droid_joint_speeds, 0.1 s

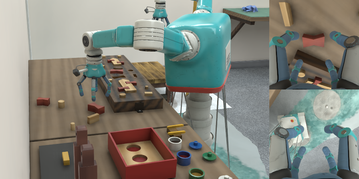R joints 105 107 -80 131 -66 92 8, 342 -382 181, -1 -1 -100, -79 -61 2, 60, tips 0 -36 123, 36 0 123, 0 37 123, -37 0 124. L joints 62 110 -61 126 -77 76 54, 361 449 79, 0 0 -100, 93 37 0, 84, tips 0 49 123, 48 0 123, 0 -48 124, -48 0 123. Torso joints 317. Base. Camera -213 1623 599, 31 -88 -36, -94 -34 3

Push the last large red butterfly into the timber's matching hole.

[0.00, 0.00, 0.00, 0.00, 0.00, 0.00, 0.00, 0.53, 0.000, 0.000, 0.000, 0.000, 0.000, 0.000, 0.000, 0.000, 0.000, 0.000, 0.000, 0.000, 0.00, -0.01, 0.01, 0.05, -0.02, 0.01, 0.11, 0.43, 0.000, -0.044, -0.005, -0.115, 0.000, -0.025, 0.000, 0.111, -0.025, 0.105, 0.000, -0.020, 0.000, 0.000, 0.000, 0.00]
